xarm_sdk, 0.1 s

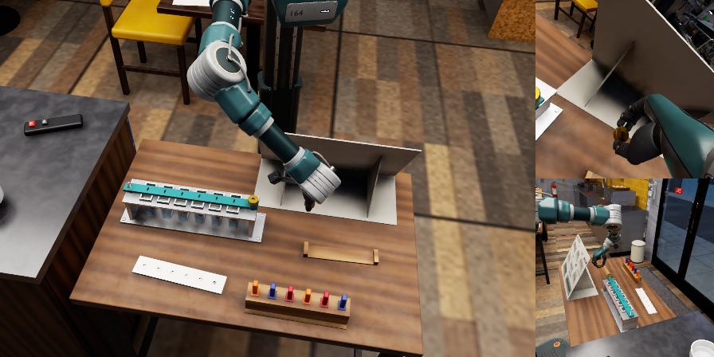R 461 -39 120, 1 0 -100, -93 36 -1, 21, tips 15 28 124, 24 63 126, 6 64 126, -10 41 58, -21 40 52. Base. Camera 1197 -328 1099, -64 15 -75, 19 98 4
arm.set_servo_cartesian([460.6, -38.7, 120.4, -179.5, 0.4, -111.1])
arm.set_gripper_position(184)
arm.move_thumb(15.3, 27.9, 124.4)
arm.move_index(23.7, 63.3, 125.6)
arm.move_middle(5.9, 64.1, 125.7)
arm.move_ring(-9.7, 40.6, 58.1)
arm.move_little(-21.2, 40.0, 52.4)
base.move(0.0, 0.0, 0.0)

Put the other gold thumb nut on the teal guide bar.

arm.set_servo_cartesian([446.1, -87.0, 150.9, -180.4, -0.2, -86.5])
arm.set_gripper_position(53)
arm.move_thumb(15.3, 39.7, 121.4)
arm.move_index(22.6, 57.3, 124.2)
arm.move_middle(5.8, 57.9, 123.5)
arm.move_ring(-9.7, 41.4, 57.0)
arm.move_little(-21.2, 40.9, 51.5)
